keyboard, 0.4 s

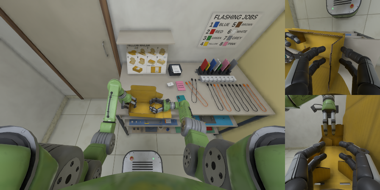R 68 718 384, -100 7 6, 6 -1 100, 34, tips 19 -25 146, 18 25 147, -18 26 146, -18 -25 146. L -90 707 379, 30 95 0, -95 30 2, 38, tips 19 28 147, 18 -26 146, -18 -26 146, -18 27 147. Base. Head 0 56. Camera 803, 0 83 56, 100 0 0

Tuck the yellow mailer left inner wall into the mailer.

R> middle 0 -1 1 ring 0 1 1 L> a53 r5 w2 l13 x5 thumb 0 -1 1
